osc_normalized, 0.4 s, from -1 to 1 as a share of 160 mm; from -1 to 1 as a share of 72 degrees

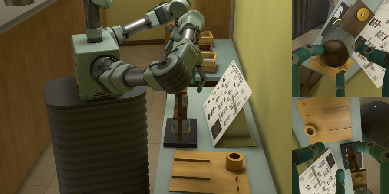R 335 -308 369, 0 0 -100, -48 88 0, 66, tips 0 -41 146, 35 20 147, -36 20 147. L 387 -48 383, 0 0 -100, 69 72 0, 70, tips 0 44 146, 37 -21 146, -37 -21 146. Base. Camera -118 -1537 933, 20 88 -42, 97 -24 -4

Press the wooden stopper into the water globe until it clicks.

[0.000, 0.000, 0.000, 0.000, 0.000, 0.000, 0.07, 0.000, 0.000, 0.000, 0.000, 0.000, 0.000, 0.000, 0.000, 0.000, 0.000, 0.000, 0.000, 0.000, 0.000, 0.000, 0.12, 0.000, -0.046, 0.002, -0.066, 0.040, 0.008, 0.064, 0.032, 0.010, 0.000, 0.000, 0.000]
